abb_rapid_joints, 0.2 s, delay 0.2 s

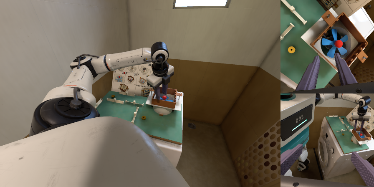R joints 94 54 -52 101 -35 92 -47, 334 -118 442, -26 77 -58, 92 38 8, 128. L joints 59 83 -47 115 -104 93 -51, 435 452 180, 28 16 -95, 94 15 30, 39. Torso joints 401. Base. Head 63 36. Camera 110 78 536, 37 72 -58, 89 -46 0
T_ROB_R: MoveAbsJ [93.5,54.2,-52.1,100.5,-35.1,91.9,-46.7], vmax, fine, tool0;
T_ROB_R: g_MoveTo 128.0;
T_ROB_L: MoveAbsJ [58.7,83.0,-47.0,115.5,-104.3,92.6,-50.7], vmax, fine, tool0;
T_ROB_L: g_MoveTo 39.2;
Set_torso [401.0];
Set_base [0.0,0.0,0.0];
Set_head [62.7,35.7];

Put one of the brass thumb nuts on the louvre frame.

T_ROB_R: MoveAbsJ [93.6,54.2,-52.2,100.5,-35.2,91.9,-46.6], vmax, fine, tool0;
T_ROB_L: MoveAbsJ [54.2,94.0,-48.4,117.8,-92.5,89.1,-17.7], vmax, fine, tool0;
Set_base [-0.1,0.0,0.0];
